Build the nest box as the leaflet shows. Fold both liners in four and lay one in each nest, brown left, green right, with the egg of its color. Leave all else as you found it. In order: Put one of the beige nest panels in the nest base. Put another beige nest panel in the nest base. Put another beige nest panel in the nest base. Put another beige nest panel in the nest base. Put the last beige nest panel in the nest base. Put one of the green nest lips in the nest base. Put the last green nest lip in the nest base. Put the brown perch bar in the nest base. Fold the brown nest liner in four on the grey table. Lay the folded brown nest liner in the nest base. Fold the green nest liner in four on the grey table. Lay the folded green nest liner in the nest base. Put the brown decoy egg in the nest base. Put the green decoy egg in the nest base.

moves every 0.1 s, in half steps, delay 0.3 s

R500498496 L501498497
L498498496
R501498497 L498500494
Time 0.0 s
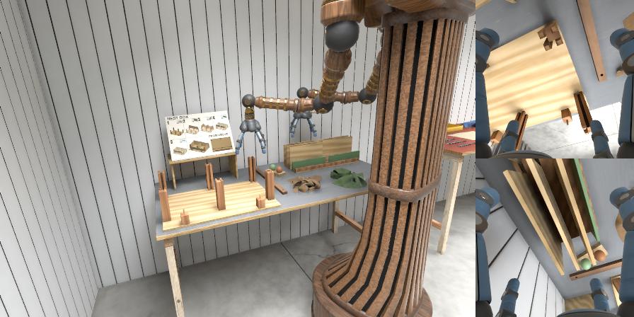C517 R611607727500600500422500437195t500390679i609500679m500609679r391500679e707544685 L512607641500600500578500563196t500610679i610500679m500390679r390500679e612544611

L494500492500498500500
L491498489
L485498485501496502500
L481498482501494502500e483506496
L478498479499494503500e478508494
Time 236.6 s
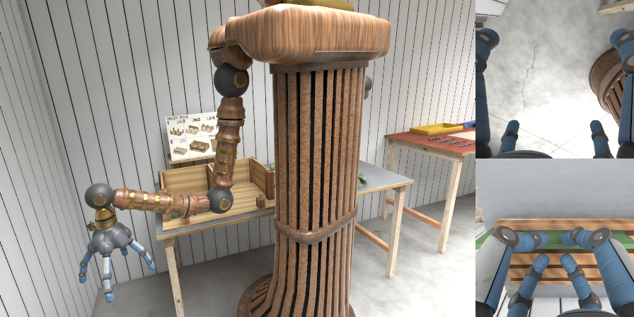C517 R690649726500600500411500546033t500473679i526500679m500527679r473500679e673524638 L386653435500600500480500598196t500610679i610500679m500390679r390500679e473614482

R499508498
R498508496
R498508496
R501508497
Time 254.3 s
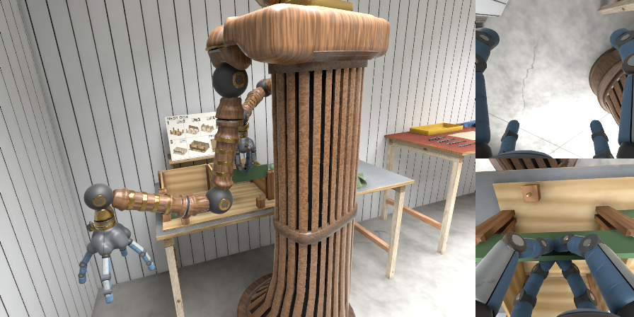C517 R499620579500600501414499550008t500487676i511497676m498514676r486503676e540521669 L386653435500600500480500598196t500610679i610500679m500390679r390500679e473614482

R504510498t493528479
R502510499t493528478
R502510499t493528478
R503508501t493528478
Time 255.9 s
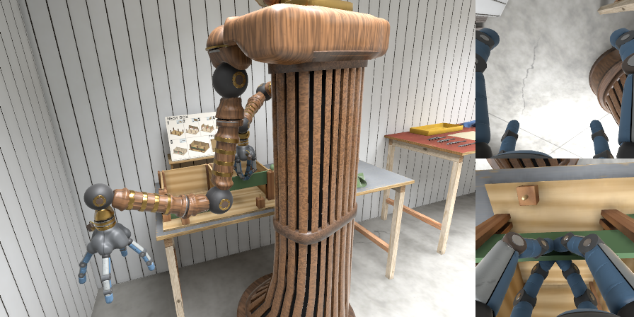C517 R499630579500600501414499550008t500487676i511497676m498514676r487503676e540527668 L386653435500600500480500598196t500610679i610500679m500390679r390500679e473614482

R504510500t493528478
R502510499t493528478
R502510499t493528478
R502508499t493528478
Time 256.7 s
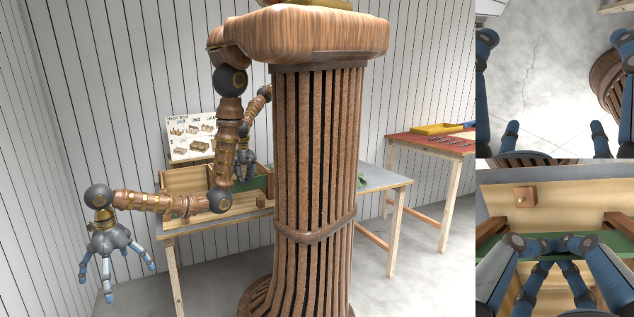C517 R499635579500600501414499550008t500487676i511497676m498514676r487503676e540530667 L386653435500600500480500598196t500610679i610500679m500390679r390500679e473614482

R502510499t493528478
R502510499t493528478m520462466
R502510499t493528478
R503510501t493528478
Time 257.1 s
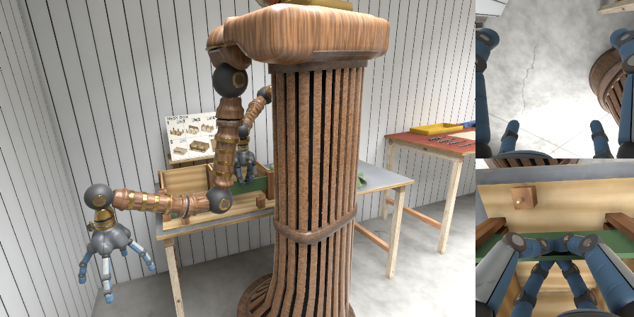C517 R499638579500600501414499550008t500487676i511497676m498514676r486503676e541532667 L386653435500600500480500598196t500610679i610500679m500390679r390500679e473614482

R503508501t493528478
R502508499t493528478
R504510498t493528478
R504510498t493528478e495500498
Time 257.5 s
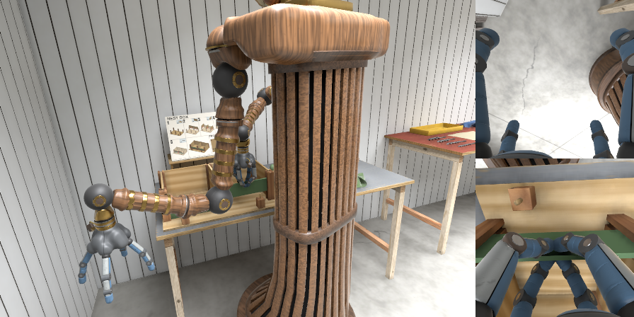C517 R499640579500600501414499550008t500487676i511497676m498514676r487503676e541534666 L386653435500600500480500598196t500610679i610500679m500390679r390500679e473614482

R503510501t493528478
R503510501t493528478
R502510499t493528478
R502508499t493528478
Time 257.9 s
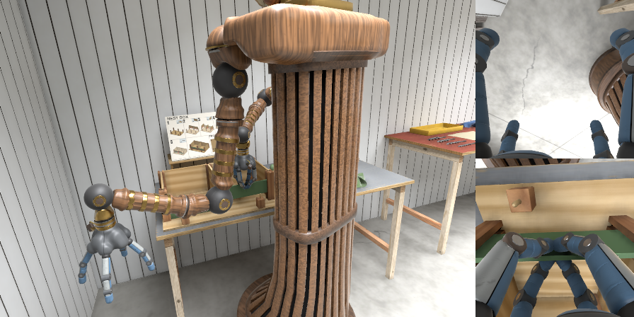C517 R499643579500600501414499550008t500487676i511497676m498514676r487504676e540535666 L386653435500600500480500598196t500610679i610500679m500390679r390500679e473614482

R502508499t493528478
R502510499t493528478
R503510501t493528478
R504510500t493528478
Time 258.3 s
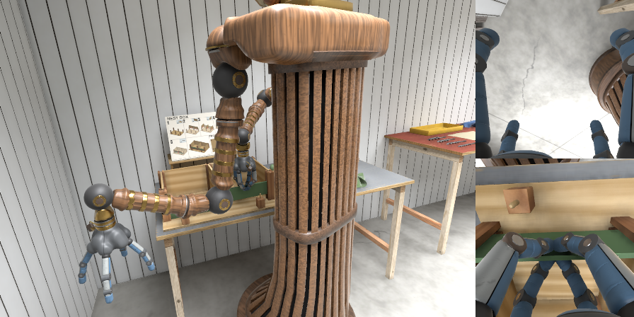C517 R499645579500600501414499550008t500487676i511497676m498514676r487504676e540536666 L386653435500600500480500598196t500610679i610500679m500390679r390500679e473614482

R504510498t493528478
R502510499t493528478
R502510499t493528478
R503510501t493528478
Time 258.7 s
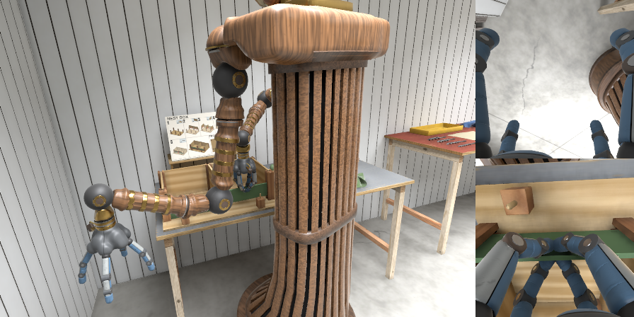C517 R499648579500600501414499550008t500487676i511497676m498514676r487504676e541538665 L386653435500600500480500598196t500610679i610500679m500390679r390500679e473614482

R503508501t493528478
R502508499t493528478
R502508499t493528478
R502506499t493528478
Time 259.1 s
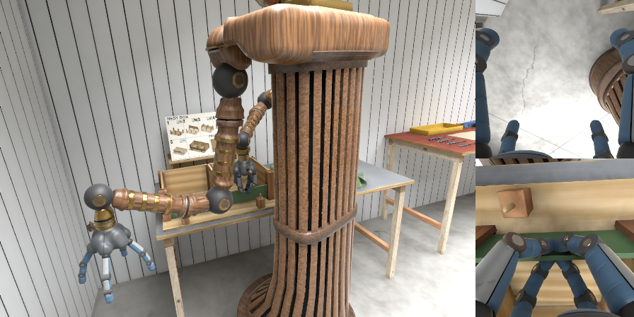C517 R499651579500600501414499550008t500487676i511497676m498514676r487504676e541540665 L386653435500600500480500598196t500610679i610500679m500390679r390500679e473614482

R503504501t493528478
R504504500t493528478
R504506498t493528478e495498498
R502506499t493528478
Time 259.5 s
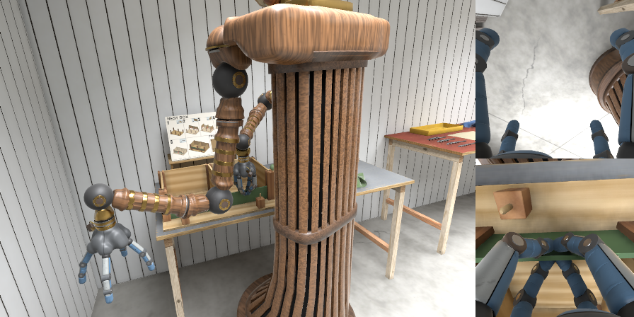C517 R499653579500600501414499550008t500487676i511497676m498514676r487504676e541541664 L386653435500600500480500598196t500610679i610500679m500390679r390500679e473614482

R502504499t493528478
R502506499t493528478
Rt493528478
R502498499t493528478
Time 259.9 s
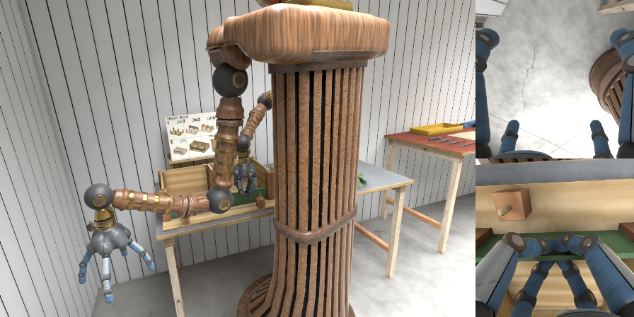C517 R499654579500600501414499550008t500487676i511497676m498514676r486503676e541541664 L386653435500600500480500598196t500610679i610500679m500390679r390500679e473614482

Rt493528478
Rt493528478
Rt493528478
Rt493528478
Rt493528478
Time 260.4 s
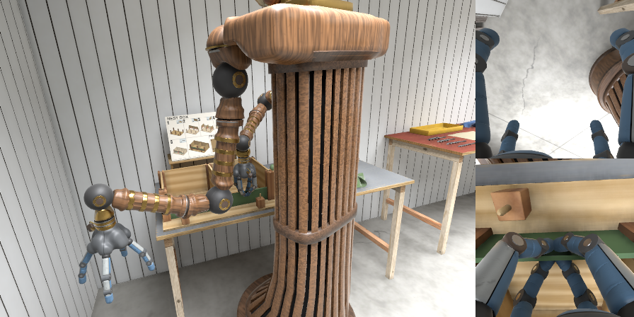C517 R499654579500600501414499550008t500487676i511497676m498514676r487504676e541541664 L386653435500600500480500598196t500610679i610500679m500390679r390500679e473614482

R503500501t496522485i471516479m514468475r530483477
Rt498508495i490504494m504489493r510496494
Rt500499500i501500500m500501500r499500500
Rt500499500
Rt500499500i502501500m501501500r499499500
Rt500498500i502501500m501501500r499499500
Rt500494500i508502500m502506500r494498500
Rt500491501i512503501m503509501r491496501
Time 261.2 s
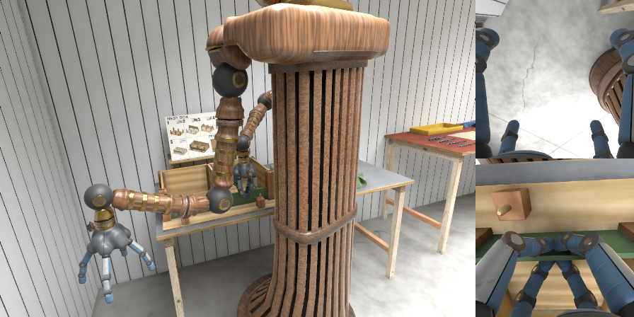C517 R499654579500600501414499550013t500484677i513496677m497517677r484505677e541541664 L386653435500600500480500598196t500610679i610500679m500390679r390500679e473614482

Rt500492501i512504502m502509501r490496501
Rt500496501i507502502m501504501r494498501
R504498498t500499501i502501501m500501501r498499501
R504492498i500500501
R502484499m500500501
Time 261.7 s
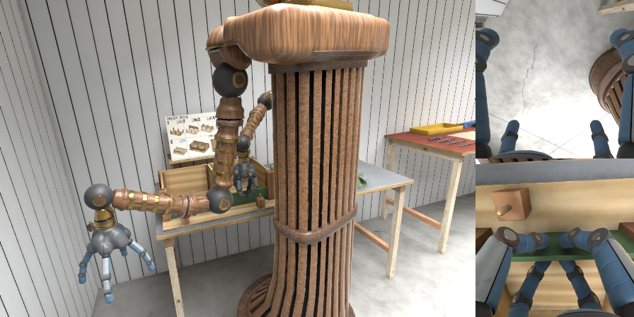C517 R499654579500600501414499550030t500475678i524499677m500525677r476501678e541541664 L386653435500600500480500598196t500610679i610500679m500390679r390500679e473614482

R503474501
R503462501
R501446502e496464510
R502434504e495452513
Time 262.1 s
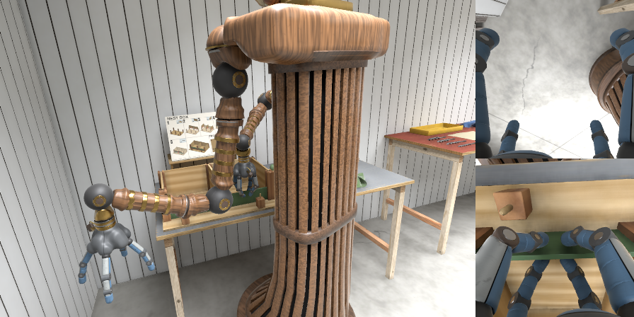C517 R499652579500600501414499550032t500474679i526500679m500526679r474500678e541541664 L386653435500600500480500598196t500610679i610500679m500390679r390500679e473614482

R502424506
R503420507
R503418507
R502418510e505444513
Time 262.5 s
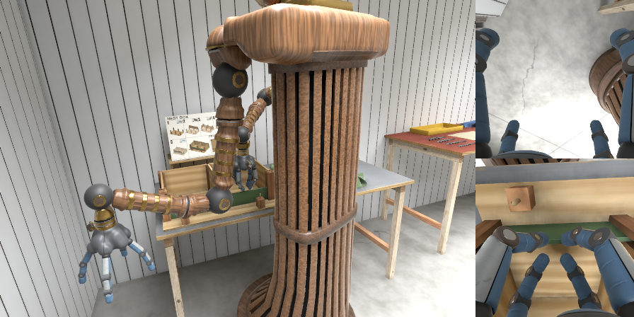C517 R499641580499600501414499550032t500474679i526500679m500526679r474500679e541533667 L386653435500600500480500598196t500610679i610500679m500390679r390500679e473614482

R501422519e511436515
R503430527e522440517
R504450524e523456514
R504468520
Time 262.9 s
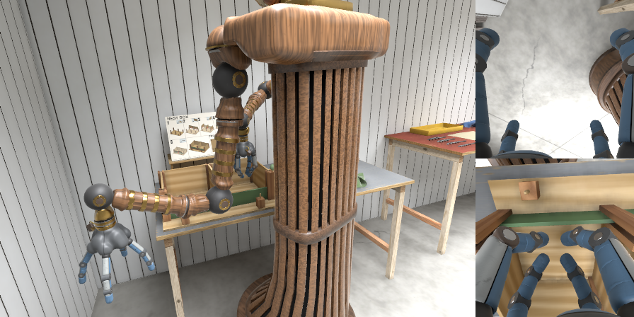C517 R499623581499600501414499550032t500474679i526500679m500526679r474500678e543522670 L386653435500600500480500598196t500610679i610500679m500390679r390500679e473614482

R504486509
hold
R502500499
hold
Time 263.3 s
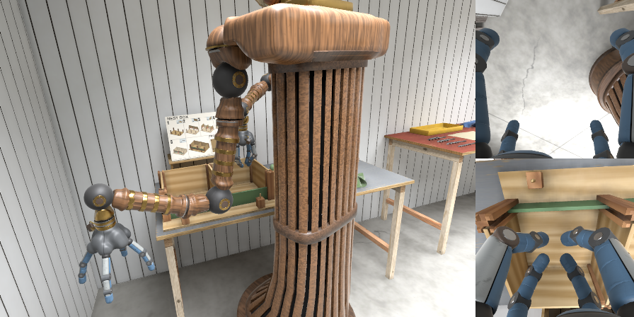C517 R499612587500600501414499550032t500474679i526500679m500526679r474500678e547512673 L386653435500600500480500598196t500610679i610500679m500390679r390500679e473614482

Rt500497500i503500500m500503500r497500500
R505498502500498500500t500491500i508500500m500509500r491500500
R504498505500496500500t500486500i514500500m500514500r486500500
R507500510500494500500t500487500i513500500m500513500r487500500
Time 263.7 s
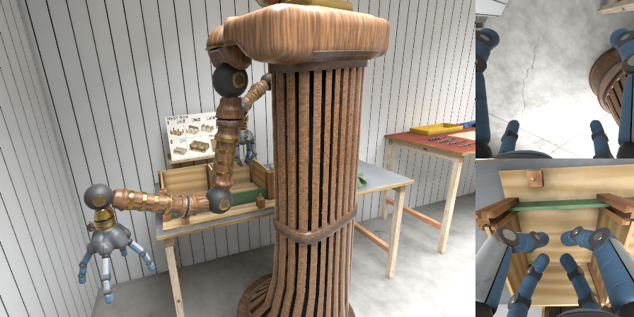C517 R499611587500600501414499550032t500474679i526500679m500526679r474500678e548512673 L386653435500600500480500598196t500610679i610500679m500390679r390500679e473614482

R510500518500490500500
R514500529500482500500
R519500540500474500500
R523498549500470500500
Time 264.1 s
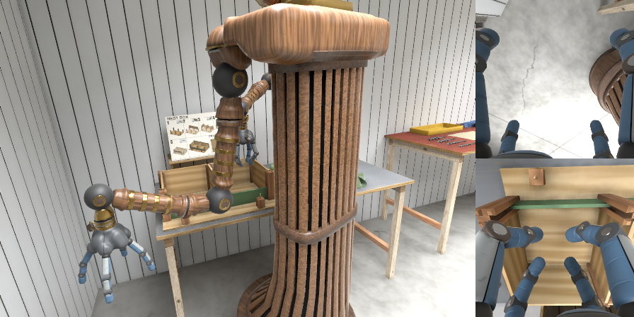C517 R500611588500600501412499548058t500461679i538500679m500538679r462500678e549511674 L386653435500600500480500598196t500610679i610500679m500390679r390500679e473614482

R524498553499468498500e555462516
R525500554499466498500e554456514
R525500554500466500500e552454510
R525500554500466500500
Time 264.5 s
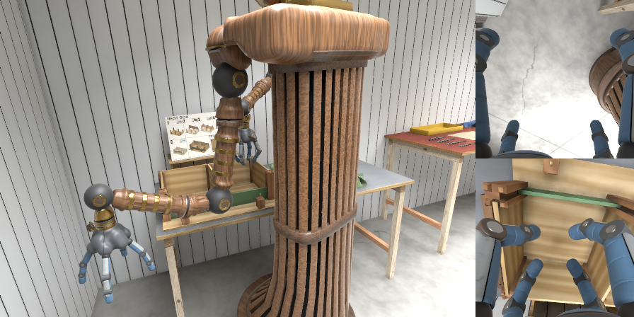C517 R503611596500600501405499531065t500458679i542500679m500542679r458500678e558506677 L386653435500600500480500598196t500610679i610500679m500390679r390500679e473614482

R525500554500466500500
R526500556500466500500
R528500556500466500500
R530500557500466500500e549460499
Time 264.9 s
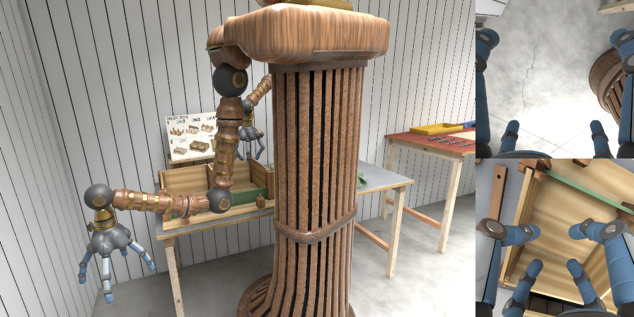C517 R508612610500600501400500502065t500458679i542500679m500542679r458500678e572495680 L386653435500600500480500598196t500610679i610500679m500390679r390500679e473614482

R534502555499466498500
R538502553500466500500
R540504555500466500500
R542504554500466500500e549466492
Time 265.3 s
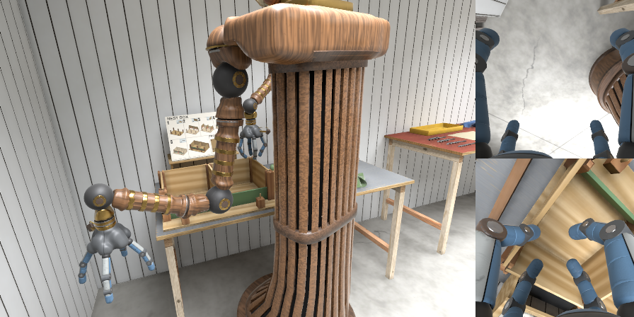C517 R514612621500600500402500479065t500458679i542500679m500542679r458500678e581489680 L386653435500600500480500598196t500610679i610500679m500390679r390500679e473614482

R542504554500466500500e546466491
R542504554500466500500e567496493
R540504555500466500500e569508493
R542504554500466500500e563504491
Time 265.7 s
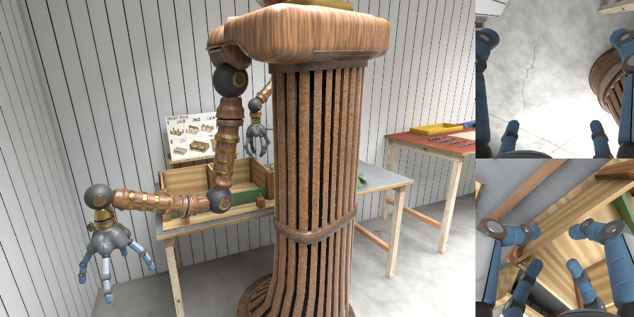C517 R522613633500600500411500454065t500458679i542500679m500542679r458500678e593481678 L386653435500600500480500598196t500610679i610500679m500390679r390500679e473614482

R542504554500466500500e567512489
R542506552500466500500e560508488
R539508551502466499500
R535514546502470499500
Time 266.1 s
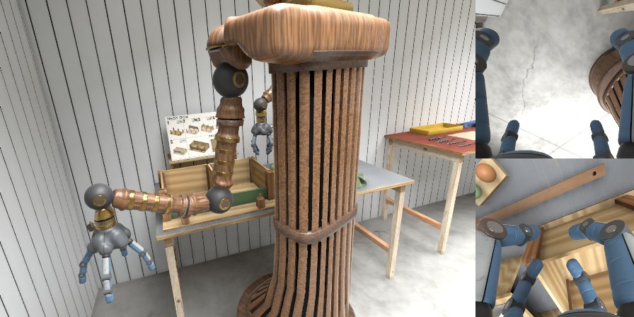C517 R531614645500600500426500433065t500458679i542500679m500542679r458500678e607480676 L386653435500600500480500598196t500610679i610500679m500390679r390500679e473614482

R530524540500476500500e533522495
R519538529500482500500e535556500
R512552519503488501500
R505564511503494501500
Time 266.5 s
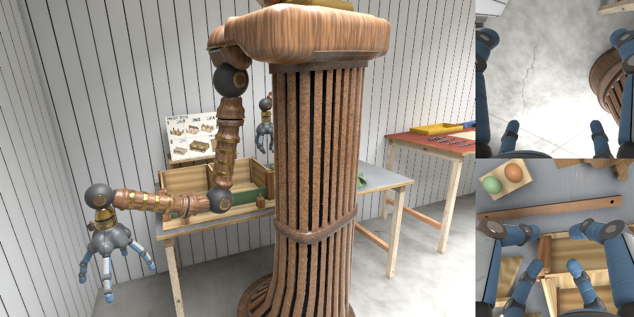C517 R540617658501600500447500415065t500458679i542500679m500542679r458500678e620482674 L386653435500600500480500598196t500610679i610500679m500390679r390500679e473614482

R500568504
R496564502
R498558501
R500544500
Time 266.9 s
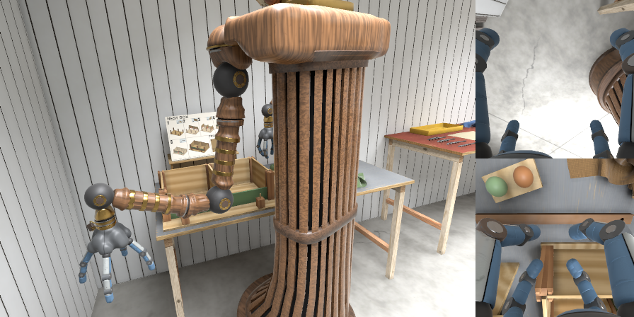C517 R542627662500600500454500411065t500458679i542500679m500542679r458500678e622492674 L386653435500600500480500598196t500610679i610500679m500390679r390500679e473614482

R499530498e502540499
R499516498e509536496
R500508500e513530495
Re511520495
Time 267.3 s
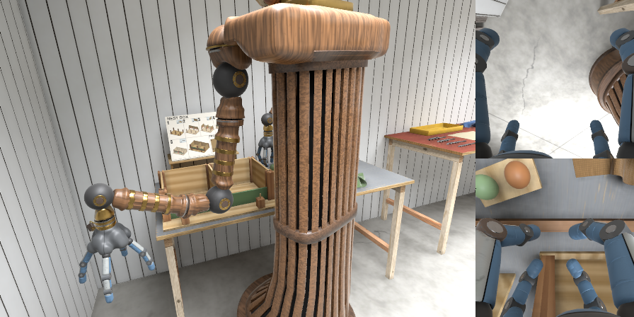C517 R541640663500600500454500411065t500458679i542500679m500542679r458500678e620503676 L386653435500600500480500598196t500610679i610500679m500390679r390500679e473614482

hold
R501498497
hold
hold
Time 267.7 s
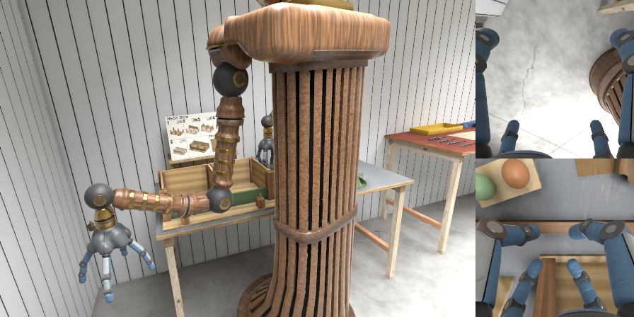C517 R541643663500600500454500411065t500458679i542500679m500542679r458500678e623510675 L386653435500600500480500598196t500610679i610500679m500390679r390500679e473614482

hold
R501498497
hold
R499498498
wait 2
R501500497
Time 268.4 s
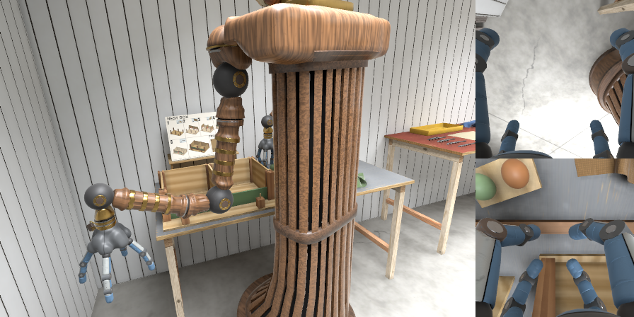C517 R541643663500600500454500411065t500458679i542500679m500542679r458500678e623510675 L386653435500600500480500598196t500610679i610500679m500390679r390500679e473614482

R501502497
R501508497
R501520497
R501536497
R499548498
